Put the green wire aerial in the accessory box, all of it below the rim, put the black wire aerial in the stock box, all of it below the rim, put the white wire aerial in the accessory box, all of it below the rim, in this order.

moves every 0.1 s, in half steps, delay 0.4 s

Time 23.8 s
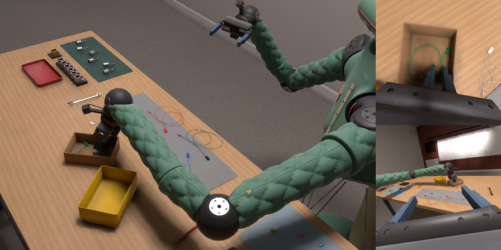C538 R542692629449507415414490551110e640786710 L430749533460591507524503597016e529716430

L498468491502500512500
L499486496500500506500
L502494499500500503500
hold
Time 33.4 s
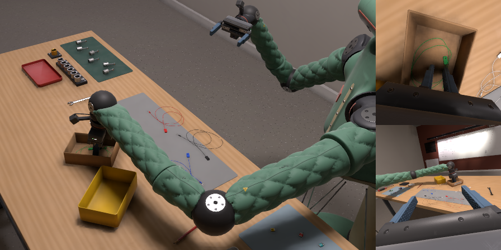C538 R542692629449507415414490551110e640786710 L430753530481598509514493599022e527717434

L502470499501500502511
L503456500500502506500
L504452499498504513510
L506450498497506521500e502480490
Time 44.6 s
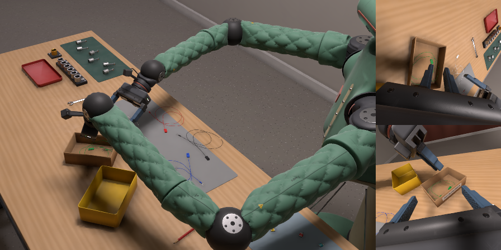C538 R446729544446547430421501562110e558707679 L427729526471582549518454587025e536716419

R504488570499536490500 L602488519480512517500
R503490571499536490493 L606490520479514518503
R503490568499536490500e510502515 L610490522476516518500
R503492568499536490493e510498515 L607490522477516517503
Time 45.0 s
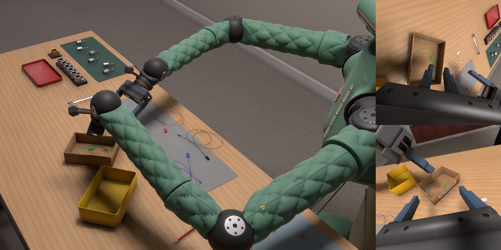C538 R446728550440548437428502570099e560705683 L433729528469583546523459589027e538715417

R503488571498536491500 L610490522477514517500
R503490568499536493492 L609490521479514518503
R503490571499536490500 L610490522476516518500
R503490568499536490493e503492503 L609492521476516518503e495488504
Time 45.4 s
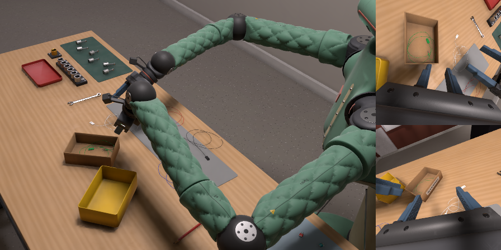C538 R446727564429553453449507585085e564705689 L454727532461585537535477591034e543713410

R503490571499536490500e503488503 L610498522476516518500e492488506
R503490568501536492497e500492500 L607508522476514518500
R502490556499528493500e497494497 L589518519480512507500
R502492540500520494500 L574526516483510496500
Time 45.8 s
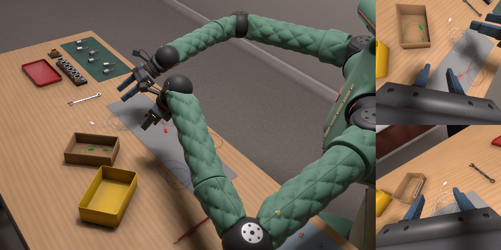C538 R446725579423557472473511596070e567704693 L477725536453584527546497589040e545710407

R502498521500510497500 L559534511486506480500
L554536512490502469500
L549542511492500462500
R503496500 L545548509491500461500
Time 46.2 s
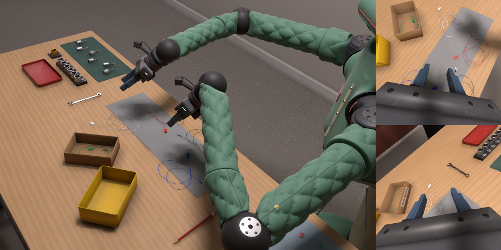C538 R446723592422562490497512599060e568701695 L498727540446582519554517582043e544707408

L542554509489502462500
L539554509492502465500
L531544505494500471500
L522530505495500478500
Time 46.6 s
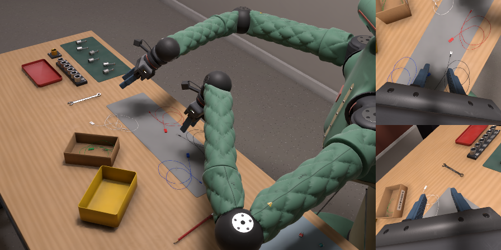C538 R446724595422563493501512599060e568701696 L508735542463592513559512580043e540709413

L511512504
L505502503
hold
hold
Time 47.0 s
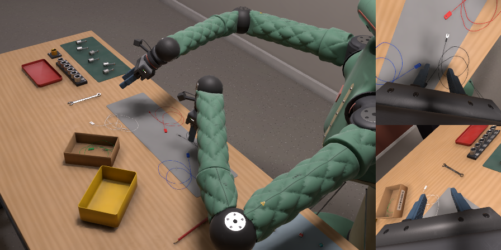C538 R446724595422563493501512599060e568701696 L516746544487599508562502579043e538714417

L500512500496502495496
L497526500494504492500
L498528501495502494496
L501522502497502497496
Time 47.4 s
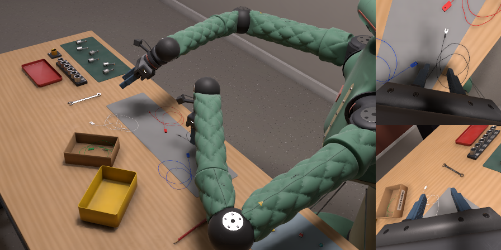C538 R446723595422563493501512599060e568701696 L517748544491599506562500579043e537715418

L503512500
L503506500500500500496
L501500502500500500495
hold
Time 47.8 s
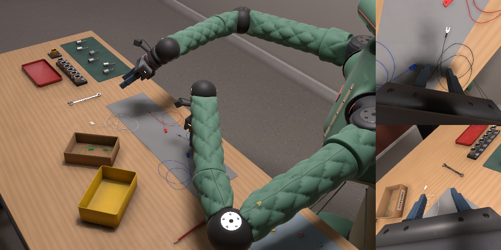C538 R446724595422563493501512599060e568701696 L516753544495600504563500578039e537717419

L501500502500500500496
hold
L503500503500500500496
hold
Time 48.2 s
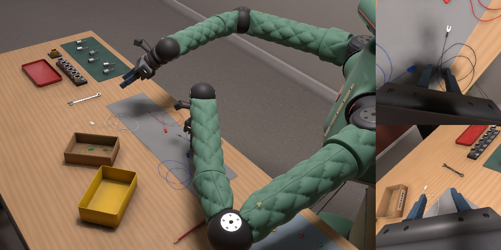C538 R446723595422563493501512599060e568701696 L517755544496600503563500577031e537718419

L503500503500500500496
hold
L501500502500500500496
hold
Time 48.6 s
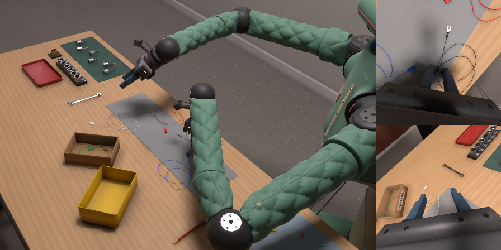C538 R446723595422563493501512599060e568701696 L516755544496600503563500577023e537718419

L503500503501500502496
Le498498501
L503500503500500500497
hold
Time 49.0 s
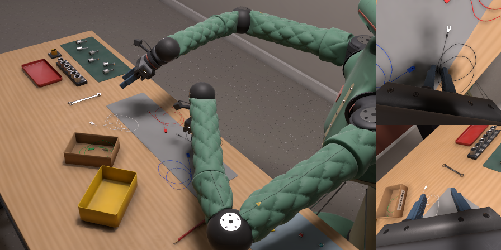C538 R446723595422563493501512599060e568701696 L516755544497600503563500577016e537718419

L503500503500500500497
hold
L503500500501500502497
hold
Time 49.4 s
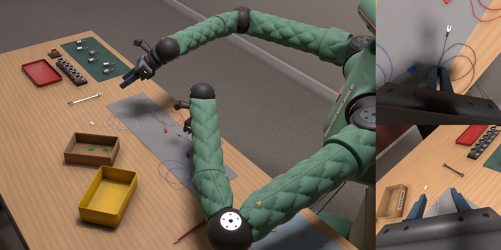C538 R446723594422563493501512599060e568701696 L516755544496600503563500577008e537717419

hold
hold
hold
L501498502
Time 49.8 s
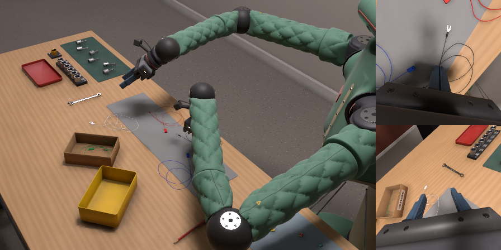C538 R446723595422563493501512599060e568701696 L516755544496600503563500577001e537717419

hold
hold
hold
hold
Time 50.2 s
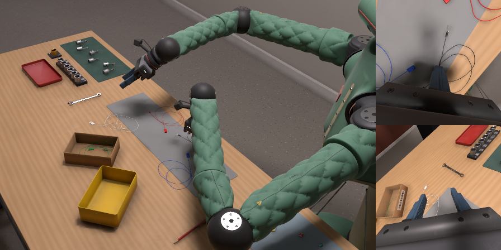C538 R446723595422563493501512599060e568701696 L517755544496600504563500577000e537717419

hold
hold
L501496502
L501482502504500505500
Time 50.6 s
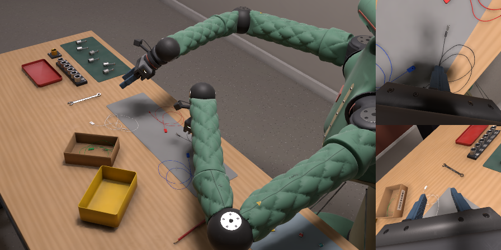C538 R446723595422563493501512599060e568701696 L516755544496600503563500577000e537717419

L500464500508500512500
L499440496507504520500
L496422493505508527500
L494410492504510533500
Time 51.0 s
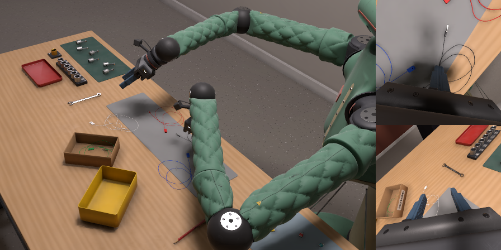C538 R446723595422563493501512599060e568701696 L516755544496600503563500577000e537717419

L492406491504510536500
L491404489504510536500e510458481
L490410488504510536500
L486412486505510537500
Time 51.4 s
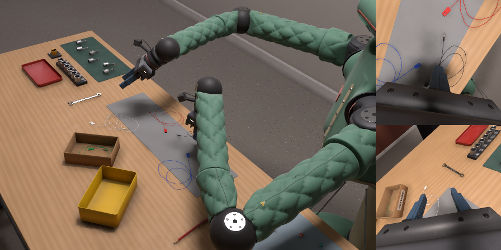C538 R446723595422563493501512599060e568701696 L516744543484598508565505576000e538713416

L482420479503510537500
L475432471500510534500
L469442466497512531500
L458452454488516520500
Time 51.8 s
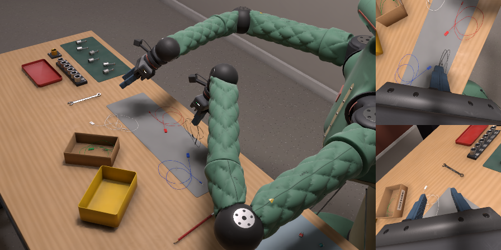C538 R446723595422563493501512599060e568701696 L513726540460591513568519571000e541704412

L446458439476518512500
L436472431470518507500
L430484423470518507500e536492465
L429494419471518506500e538496465
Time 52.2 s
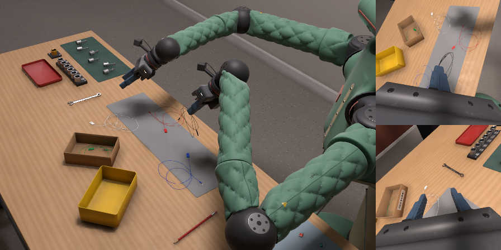C538 R446723595422563493501512599060e568701696 L508712535441579517566535566000e547700404

L429496419471518506500e535500467
L429498422471518506500e529502473
L426498419470518507500e530504477
L429498419472516508500e526504481
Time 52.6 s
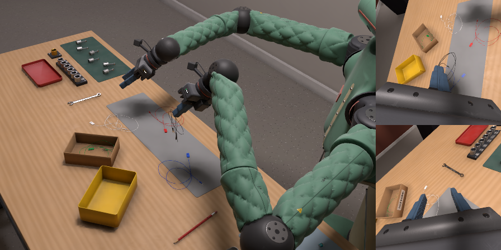C538 R446724595422563493501512599060e568701696 L495706521437577511571551549000e555697396

L429496419472516508500e524504482
L430496420472518508500e520502486
L430496420470518507500e515502490
L432496426472516508500e511504491
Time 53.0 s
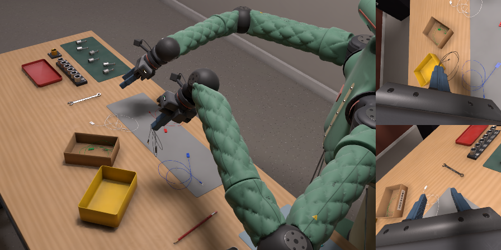C538 R446723594422563493501512599060e568701696 L480706504435576504574561527000e563696390

L442496434477514507500e506502498
L457498452483510504500
L475496471487506503500
L488496486
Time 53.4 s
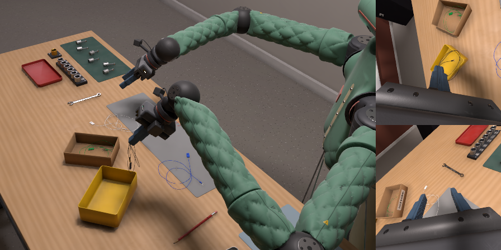C538 R446723595422563493501512599060e568701696 L464706486432573497573568505000e568696385

hold
hold
hold
hold
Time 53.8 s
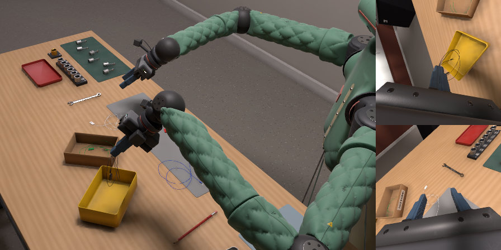C538 R446723594422563493501512599060e568701696 L454707475430571492571570490000e571696384

hold
hold
hold
hold
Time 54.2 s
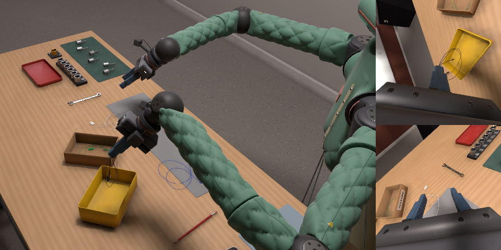C538 R446723595422563493501512599060e568701696 L454707475429570492571570489000e571696384

hold
hold
hold
hold
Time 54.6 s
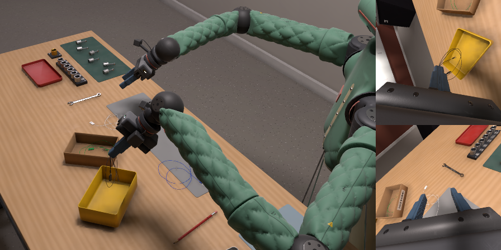C538 R446723595422563493501512599060e568701696 L454707475429570492571570489000e571696384

hold
hold
hold
hold
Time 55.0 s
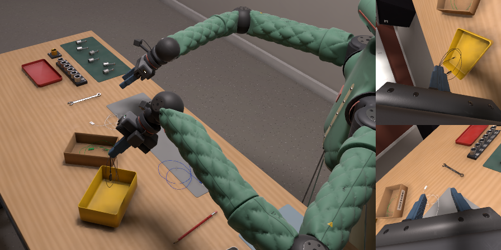C538 R446723595422563493501512599060e568701696 L454707475429570492571570489000e571696384

hold
hold
hold
hold
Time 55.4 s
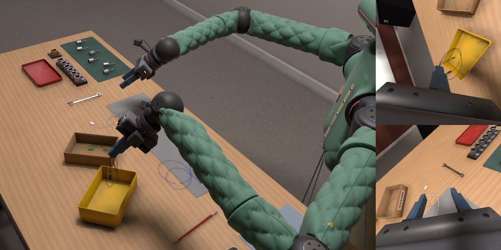C538 R446723595422563493501512599060e568701696 L454707475429570492571570489000e571696384

hold
hold
hold
hold
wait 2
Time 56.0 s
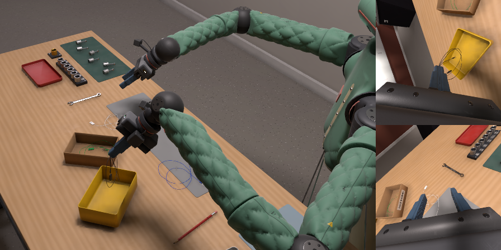C538 R446723595422563493501512599060e568701696 L454707475429570492571570489000e571696384

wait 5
L503512500500500497500
L503532500501500492500
L503556500503500485500
L504570499502500480500
L510572499502500480500
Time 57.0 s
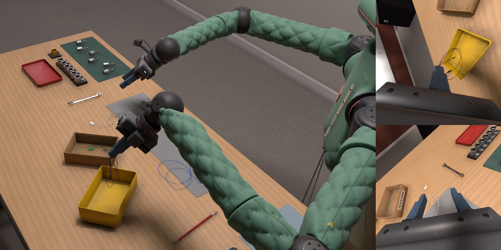C538 R446723595422563493501512599060e568701696 L454707475429570492571570489000e571696384

L516562500501502483500
L521556500501500483500
L518552500501500483500
L497546503501500483500
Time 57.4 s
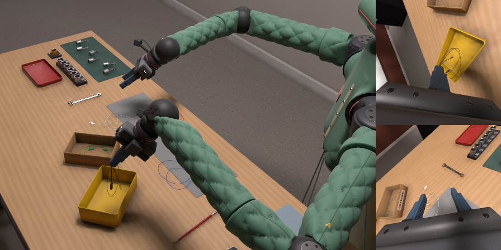C538 R446723595422563493501512599060e568701696 L454717474436577493577563490000e570698384

L471536506501500486500e462506527
L455528509502500487500
L454528507502500487500
L463534505502500487500
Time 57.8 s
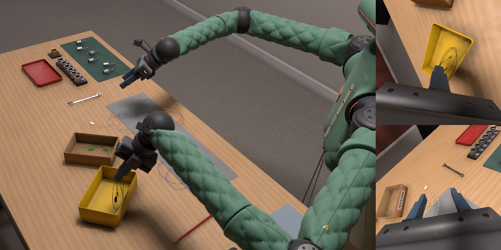C538 R446723595422563493501512599060e568701696 L457730474446584494584553490000e570700384

L473538505501500489500
L481540503501500492500
L487542503501500492500
L490538503501500492500
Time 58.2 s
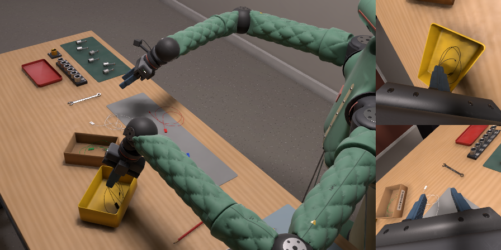C538 R446724595422563493501512599060e568701696 L449738475455589495589544491000e564701389

L493530504501500492500
L496516501
hold
hold
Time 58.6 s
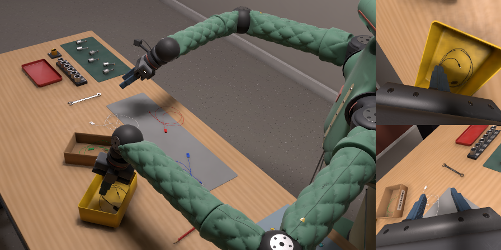C538 R446723595422563493501512599060e568701696 L444747475462592496592537492000e559704393

hold
hold
hold
hold
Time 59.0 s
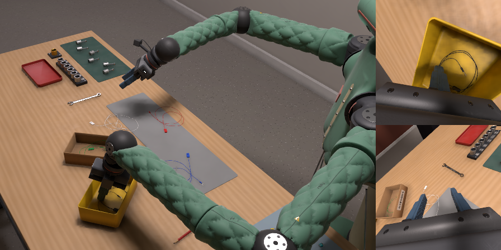C538 R446724595422563493501512599060e568701696 L442752476466594497594534492000e557706394

hold
hold
hold
hold
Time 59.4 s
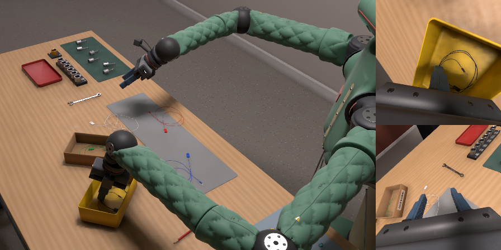C538 R446723595422563493501512599060e568701696 L442752476466594497594534492000e557706394

hold
hold
hold
hold
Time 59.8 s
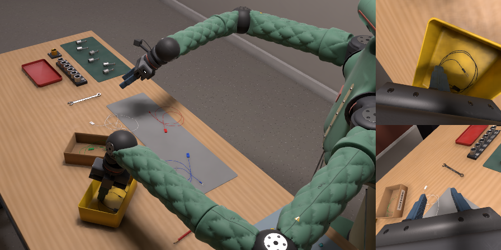C538 R446723595422563493501512599060e568701696 L442752476466594497594534492000e557706394

hold
hold
hold
hold
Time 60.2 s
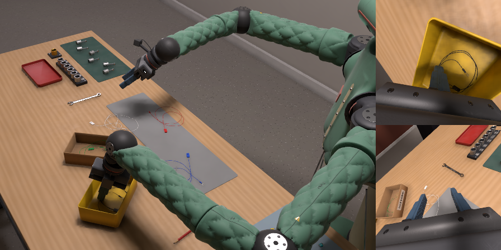C538 R446723595422563493501512599060e568701696 L442752476466594497594534492000e557706394

hold
hold
L503496500500500500516
L503494500
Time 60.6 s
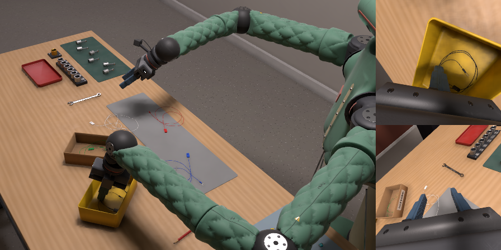C538 R446723595422563493501512599060e568701696 L442752476466594497594534492000e557706394

hold
hold
hold
hold
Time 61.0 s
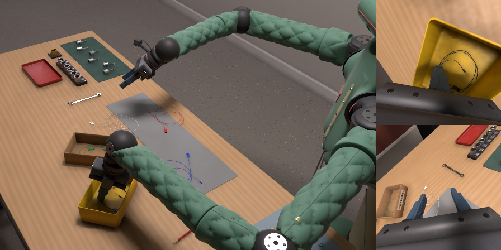C538 R446723595422563493501512599060e568701696 L442752476466594497594534492000e557706394

hold
hold
L503488503
L503474503
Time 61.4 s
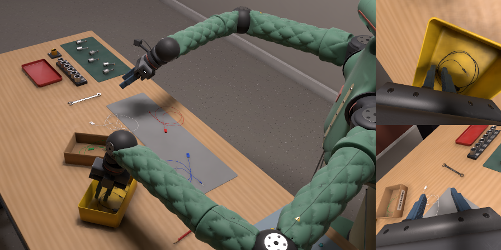C538 R446723595422563493501512599060e568701696 L442752476466594497594534492016e557705394

L504458502500500500505
L507444499500500503500
L510436499499500511513
L516436500498500523500
